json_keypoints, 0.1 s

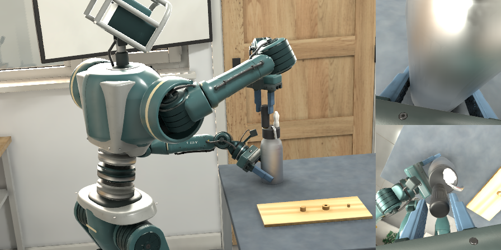R 491 -107 262, 0 0 -100, 21 -98 0, 36. L 510 -122 27, 38 -78 -49, -90 -43 0, 74. Base. Camera -828 -1469 822, 56 77 -30, 79 -61 -6
{"right": {"points": [490.7, -107.3, 381.5, 485.2, -79.8, 261.5, 497.0, -135.0, 261.6]}, "left": {"points": [464.9, -28.1, 86.3, 468.1, -142.5, 27.0, 552.7, -101.6, 27.2]}, "base": [0.0, 0.0, 0.000]}

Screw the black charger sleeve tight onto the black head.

{"right": {"points": [490.7, -107.5, 381.5, 472.9, -85.8, 261.5, 509.2, -129.0, 261.6]}, "left": {"points": [464.7, -27.7, 86.1, 472.3, -140.2, 27.2, 548.3, -103.5, 27.4]}, "base": [-0.1, 0.2, 0.000]}
